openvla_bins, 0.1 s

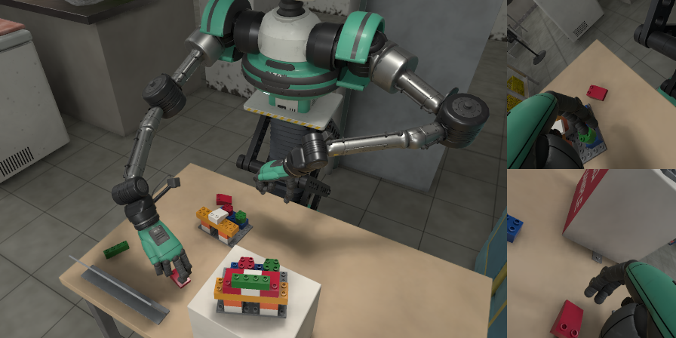R -193 239 912, 0 76 65, 70 46 -54, 54, tips 15 12 124, 24 81 126, 6 81 125, -10 40 66, -21 40 59. L 59 66 1001, 0 78 63, 81 37 -46, 55, tips 15 -12 124, 23 -81 125, 7 -82 126, -10 -40 64, -22 -40 57. Base. Camera 812, 0 -78 -63

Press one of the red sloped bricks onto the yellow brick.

128 128 128 128 128 128 144 128 128 128 128 128 128 128 128 128 128 128 128 128 128 128 134 127 128 128 128 128 145 128 128 128 128 128 128 128 128 128 128 128 129 128 128 129 128 128 128
